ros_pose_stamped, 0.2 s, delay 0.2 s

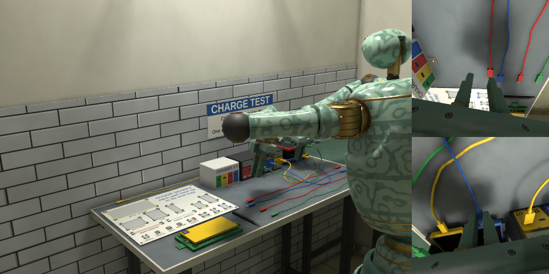R 556 -24 47, 26 4 -96, -14 99 0, 11. L 393 332 95, 4 27 -96, -99 12 0, 26. Base. Camera -723 1162 604, 84 -47 -26, -49 -87 -3
right_pose: {position: {x: 0.5562, y: -0.0241, z: 0.0470}, orientation: {x: -0.071, y: 0.988, z: 0.011, w: 0.135}}
right_gripper: {position: 0.0108}
left_pose: {position: {x: 0.3927, y: 0.3317, z: 0.0949}, orientation: {x: -0.658, y: 0.741, z: 0.089, w: 0.104}}
left_gripper: {position: 0.0258}
base: {forward: 0.0000, left: 0.0000, turn_left: 0.000}

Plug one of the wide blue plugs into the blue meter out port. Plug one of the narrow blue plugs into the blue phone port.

right_pose: {position: {x: 0.5561, y: -0.0240, z: 0.0471}, orientation: {x: -0.071, y: 0.988, z: 0.010, w: 0.134}}
right_gripper: {position: 0.0000}
left_pose: {position: {x: 0.3682, y: 0.3713, z: 0.0788}, orientation: {x: -0.742, y: 0.655, z: 0.108, w: 0.095}}
